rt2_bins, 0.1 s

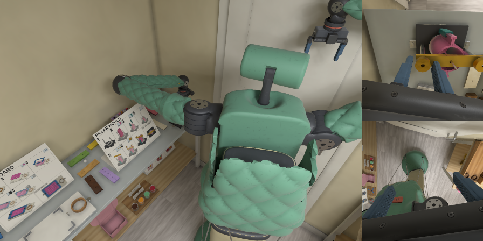R 348 -235 782, 0 0 -100, 0 -100 0, 110. L 716 456 139, -1 0 -100, -78 62 0, 36. Base. Camera -651 135 1289, 70 18 -69, 21 -98 -4

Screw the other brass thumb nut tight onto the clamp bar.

0 128 128 128 128 128 128 0 128 128 128 127 127 170 171 128 128 128
